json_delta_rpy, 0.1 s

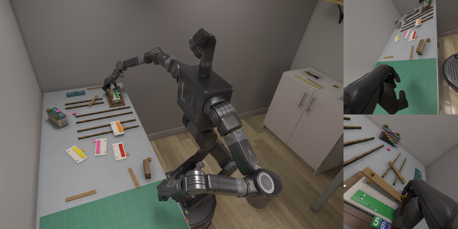R 371 -700 864, 1 1 -100, 100 -5 1, 22, tips 17 21 106, 17 72 108, 6 43 74, -10 40 66, -21 39 59. L 328 379 966, 0 0 -100, -64 77 1, 13, tips 17 -27 106, 17 -67 108, 6 -43 74, -10 -40 66, -21 -39 60. Base. Camera 576 853 1811, -35 -72 -61, -92 39 6

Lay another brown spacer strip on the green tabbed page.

{"right": {"position": {"x": 0.1, "y": 0.0, "z": 1.6}, "grip": 0.23}, "left": {"grip": 0.14}}
